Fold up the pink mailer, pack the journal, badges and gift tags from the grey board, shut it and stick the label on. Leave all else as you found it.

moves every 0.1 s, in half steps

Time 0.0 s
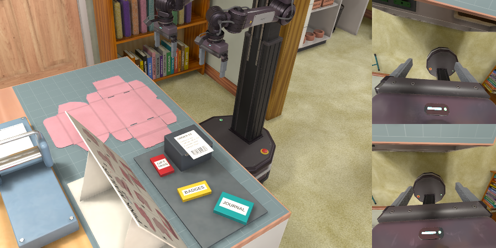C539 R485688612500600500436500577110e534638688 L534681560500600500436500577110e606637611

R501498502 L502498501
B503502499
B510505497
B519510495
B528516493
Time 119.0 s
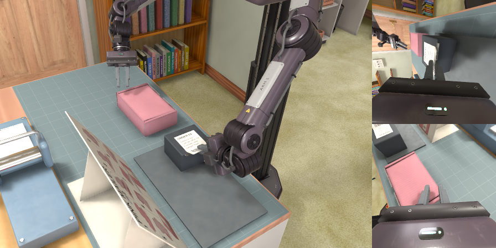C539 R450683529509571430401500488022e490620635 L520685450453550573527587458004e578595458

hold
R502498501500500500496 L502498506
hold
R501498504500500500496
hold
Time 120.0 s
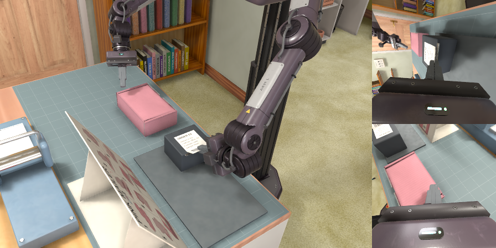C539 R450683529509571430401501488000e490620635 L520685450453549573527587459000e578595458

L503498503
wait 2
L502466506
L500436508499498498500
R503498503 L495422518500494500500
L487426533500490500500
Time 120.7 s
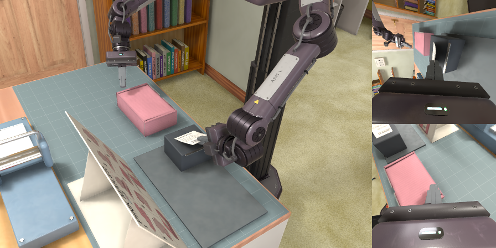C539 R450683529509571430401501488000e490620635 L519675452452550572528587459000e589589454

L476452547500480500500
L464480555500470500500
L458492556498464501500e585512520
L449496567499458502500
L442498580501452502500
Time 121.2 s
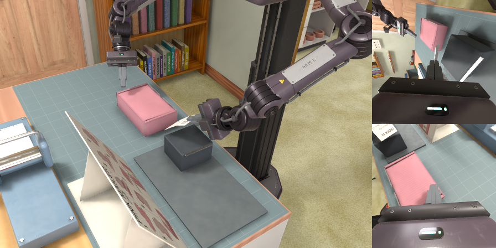C539 R450683529509571430401501488000e490620635 L511669464436551558538586466000e615591458

L442498586501448502500
L443498588501446502500
L443500588501444502500
L443500588501444502500
L445500587501446502500
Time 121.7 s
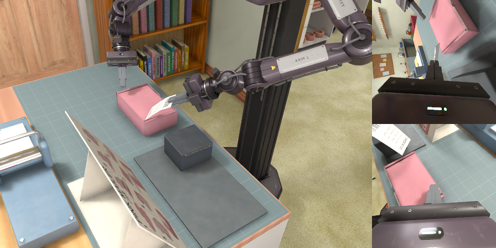C539 R450683529509571430401501488000e490620635 L493668489415550516549586491000e621603467

L447502587501446502500
L449502588501446502500
L452502590500448500500
L454504589500448500500
L455506588500450500500
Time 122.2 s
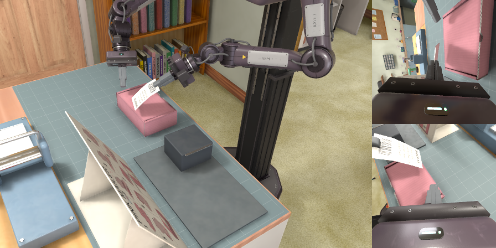C539 R450683529509571430401501488000e490620635 L479669512418550473547587517000e606632497

L459514581499454498500
L466524569498462499500
L480518544498478501500
L494504516498492501500
hold
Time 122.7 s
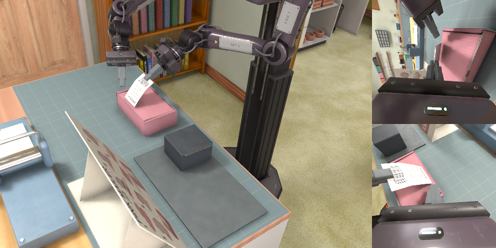C539 R449684530509571430401501488000e490620635 L471673526429550451541586529000e586637524

hold
hold
hold
hold
L499500498
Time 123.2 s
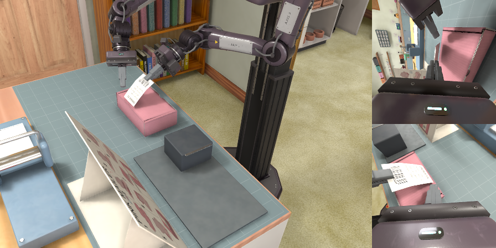C539 R449683529509571430401501488000e490620635 L472673526429550450541587529000e586637524

hold
L503498497
hold
hold
L504512501
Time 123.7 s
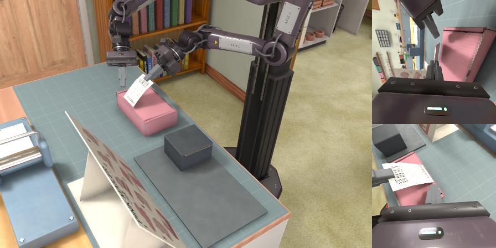C539 R449683529509571430401501488000e490620635 L471673526429550450541587529000e586637524

R506500498 L505524503
R516502483 L513530509497500505500
R527506465 L520534513496500507500
R536508452 L524536512494500508500e503500503
R540512446 L520536511493500511500
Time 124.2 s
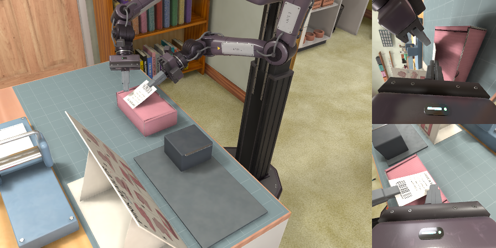C539 R454685523509571430401501488000e491622631 L475682528427545449537589526000e588637525

R530516460 L512534507493500511500
R517520480 L510530505496500507500
R507524494 L507518502
R506524498
R504514501
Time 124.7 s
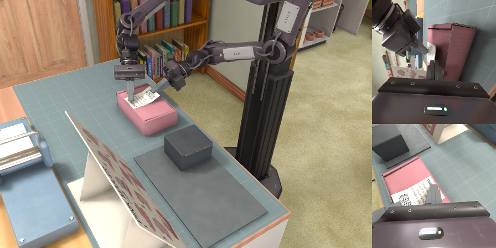C539 R458690517509570430401500488000e493624626 L477689529425539447532592523000e587637527

R504510501
hold
hold
L502498501500500500513
hold
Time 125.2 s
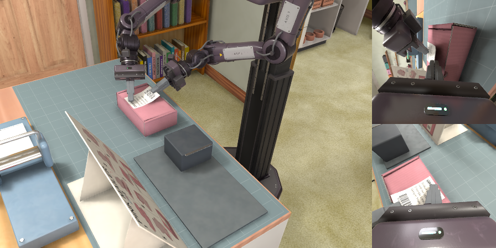C539 R458690517509570429401500488000e493624626 L477689529425539447532592523000e587637528

hold
hold
hold
hold
L512496505
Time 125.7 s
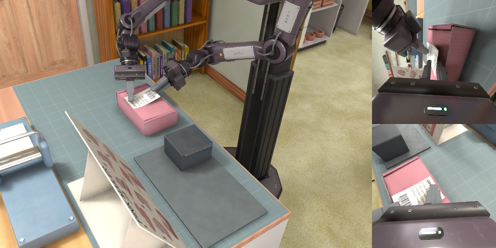C539 R458690517509570429401500488000e493624626 L477689530425539447532592523013e587637528

L530492516
R504498501 L547482526501500498500
R504476501 L559470528504500493500
R523464514 L562464504506500492511
R560474541 L562468471506500492500
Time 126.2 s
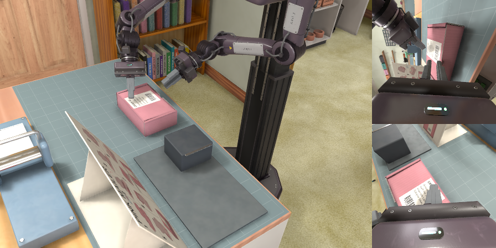C539 R460687518509571430401501488000e493624629 L489683534427544449536590526013e597638526

R565498543 L561472444504500493522
R533518521 L558474435505500494500
R506534500 L555476431505500494522
R498544494 L554476430504500493500
R497516497 L540482446505500494500
